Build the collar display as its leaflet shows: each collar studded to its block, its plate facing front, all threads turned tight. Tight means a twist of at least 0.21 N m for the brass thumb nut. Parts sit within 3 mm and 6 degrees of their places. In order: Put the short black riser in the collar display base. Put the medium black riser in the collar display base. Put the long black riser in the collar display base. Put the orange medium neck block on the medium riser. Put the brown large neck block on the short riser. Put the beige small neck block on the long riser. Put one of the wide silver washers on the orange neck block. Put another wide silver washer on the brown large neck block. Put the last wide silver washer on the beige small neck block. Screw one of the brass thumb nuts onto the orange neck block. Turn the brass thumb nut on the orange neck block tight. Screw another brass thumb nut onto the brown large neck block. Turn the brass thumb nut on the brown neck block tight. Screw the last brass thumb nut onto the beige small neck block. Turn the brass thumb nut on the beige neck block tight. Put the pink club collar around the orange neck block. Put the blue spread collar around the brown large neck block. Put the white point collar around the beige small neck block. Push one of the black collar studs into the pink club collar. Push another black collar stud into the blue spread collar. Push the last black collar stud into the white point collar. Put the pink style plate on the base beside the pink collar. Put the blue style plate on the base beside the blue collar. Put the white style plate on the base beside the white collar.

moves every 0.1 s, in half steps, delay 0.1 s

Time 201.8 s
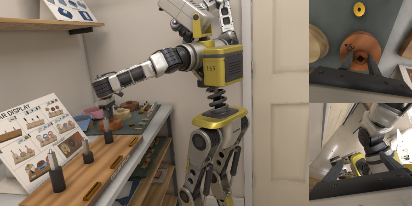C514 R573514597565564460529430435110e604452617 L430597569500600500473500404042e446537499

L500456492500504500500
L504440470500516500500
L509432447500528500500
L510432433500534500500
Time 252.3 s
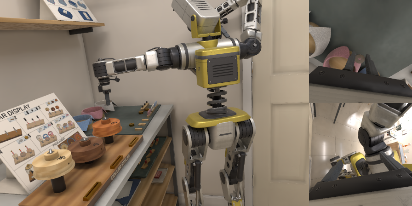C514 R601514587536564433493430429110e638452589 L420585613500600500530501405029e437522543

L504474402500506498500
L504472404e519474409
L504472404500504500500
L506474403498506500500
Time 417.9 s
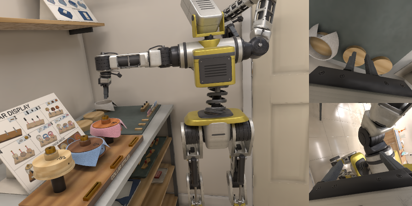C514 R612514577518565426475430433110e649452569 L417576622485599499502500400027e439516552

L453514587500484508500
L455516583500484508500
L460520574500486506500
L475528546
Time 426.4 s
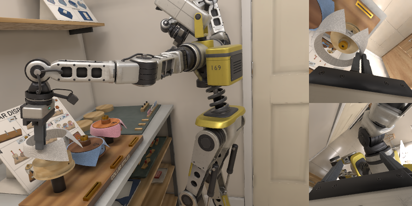C514 R561514597571564473541430442110e588452623 L416560406480598498511500401007e493517436

hold
hold
hold
L498512500496502500500
L498526498492504498500
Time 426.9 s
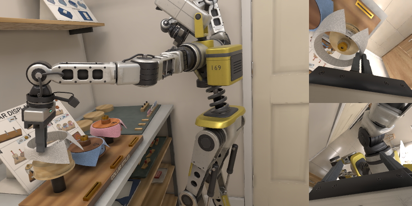C514 R561514597572564473541430442110e588452623 L417561406479598498511500401007e493517435

L498530498
L498526500498502498500
L500524500
L500520500
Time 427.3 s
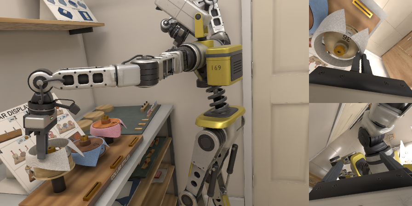C514 R561514597572564473541430442110e588452623 L416567406480598494509496401007e494518435

L500512500
hold
hold
hold
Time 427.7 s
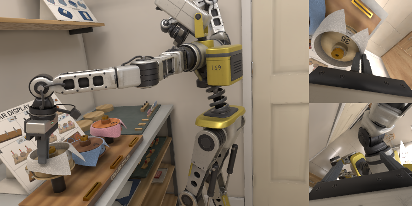C514 R561514597572564473541430442110e588452623 L416570405480598494509496400007e494518435

hold
L500508500
L500516500
L500518500
L500514500
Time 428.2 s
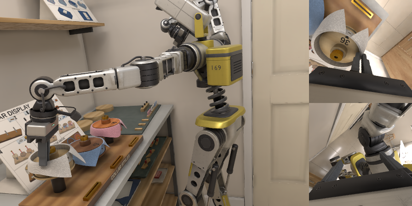C514 R561514597572564473541430442110e588452623 L416572405481598494509496400007e494519435

L500508502
L500504502498500500515
hold
L500500500
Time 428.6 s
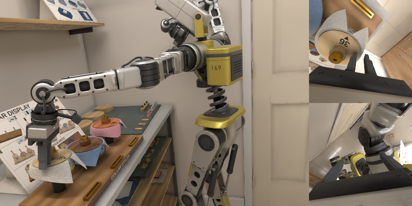C514 R561514597571564473541430442110e588452623 L416574406480598493509495401022e494519435

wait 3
L500496500
L500478500
L502456504502498500508
L507440524504496498500
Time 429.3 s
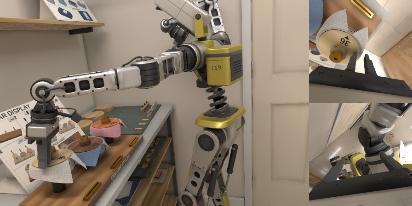C514 R561514597572564473541430442110e588452623 L416571406480598493509495401022e494519435

L513436549504494496500
L521458577506490492500
L524488599507486490500
L526504607507484488500
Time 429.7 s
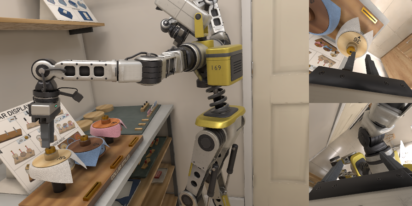C514 R562514597572564473541430442110e588452623 L419560416484599496514498401030e497516434

L528508609507484488500
L528508609507486488500
L528508611507486488500
L526508611507486488500
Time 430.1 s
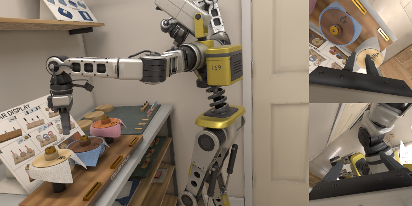C514 R561514597572564473541430442110e588452623 L425560439493600498525500403030e500515433

L526506611507486488500e482508505
L526506611507484490500e473510510
L526506609505484488500
L526508609505486488500
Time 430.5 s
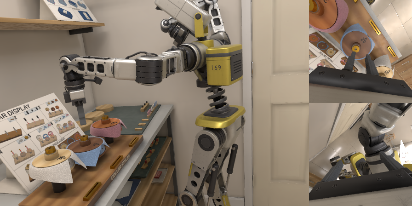C514 R561514597572564473541430442110e588452623 L431562463501600502536502407030e496516434

L526506609507486488500
L528506609507486488500
L526506609505486490500
L526506609505486490500
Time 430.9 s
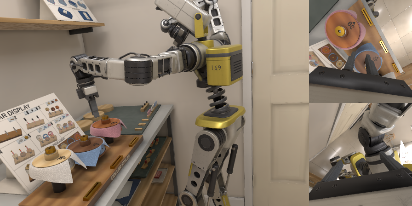C514 R561514597572564473541430442110e588452623 L437563487509599506546501411030e488516438

L526506609507484490500
L524506607507484490500
L524508607507486490500
L526512609510486491500
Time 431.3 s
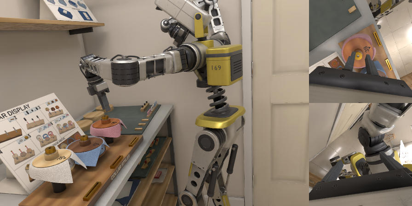C514 R561514597572564473541430442110e588452623 L443564511516598512556501417030e476517446

L526512609510486491500
L524512607512486491500
L522514607512486493500e455506553
L524516609512486493500e457504559
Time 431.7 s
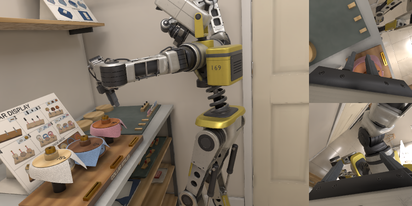C514 R561514597572564473541430442110e588452623 L449567535521596520564502423030e465520457

L522514609512486493500e460508562
L522516607510486493500e462512568
L522514609510486495500
L522514609512486495500
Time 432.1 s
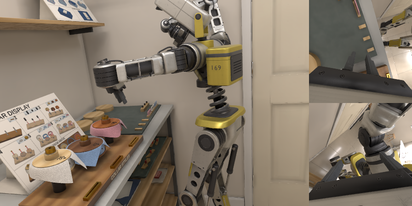C514 R561514597572564473541430442110e588452623 L455570559524593529572503431030e456521472

L522514607512484493500
L522514607512484493500
L522514609512486493500
L520516609512486495500e489512585
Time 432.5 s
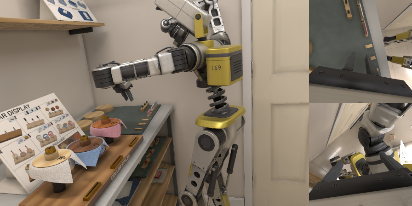C514 R561514597572564473541430442110e588452623 L461574582525589539580504440030e450525489

L520514607512486495500
L520512607512486493500
L520514609512484493500
L520514609512484495500
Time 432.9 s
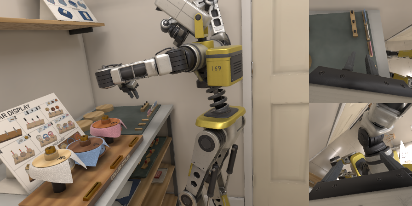C514 R561514597572564473541430442110e589452623 L466577606525584548586504449030e449529508

L520514607512486495500
L518514607512486495500e525514585
L518514609510486495500e533512586
L518516609510484493500e541518586
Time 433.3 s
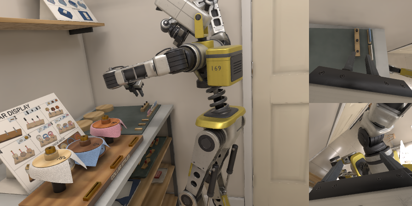C514 R561514597572565473541430442110e588452623 L472580630523579557591503458030e454533527

L518516607512484493500e547518583
L516516603512486495500
L515520593510488497500
L507530560506490498500
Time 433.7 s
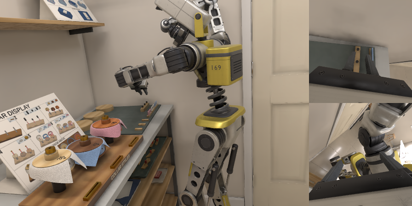C514 R561514597572564473541430442110e588452623 L477583654521573565595500468030e465537546

L499538524
L494526504502498502500
hold
hold
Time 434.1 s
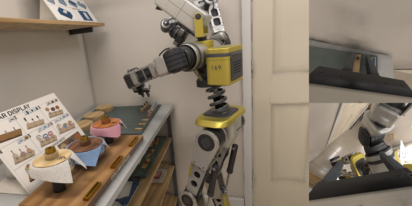C514 R561514597572564473541430442110e588452623 L478589662520571568596500472030e472541553

hold
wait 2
L498500500
hold
hold
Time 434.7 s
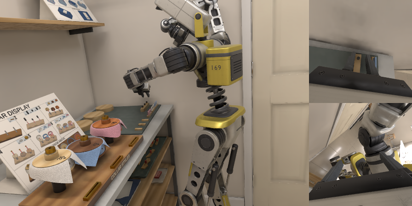C514 R561514597572564473541430442110e588452623 L478589662519571568596500473030e472541553

hold
L500514500
L498528500
L498538502
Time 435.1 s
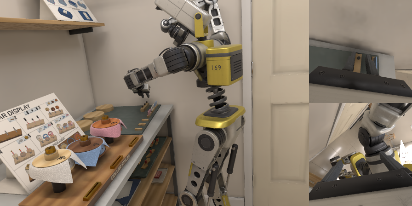C514 R561514597572564473541430442110e588452623 L478592662519571568596500473030e472541553

L498540502
L500536502
L500528500
L500514500
